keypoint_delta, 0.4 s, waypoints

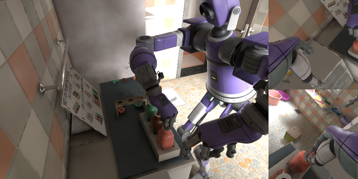R 107 495 452, 1 100 -4, 62 -4 -78, 0, tips 15 35 124, 16 56 126, 7 44 67, -10 42 60. L 169 375 242, 0 100 0, 100 0 -7, 88, tips 15 6 124, 23 -95 126, 6 -99 125, -10 -40 66. Base. Camera 1497, -3 57 82, 100 5 0

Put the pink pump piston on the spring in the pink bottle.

R500500500496500505504500495t500495500i499505500m500500500r500500499 L493504522472500501529500497t500484500i501511500m500513500r500500500 B500500500
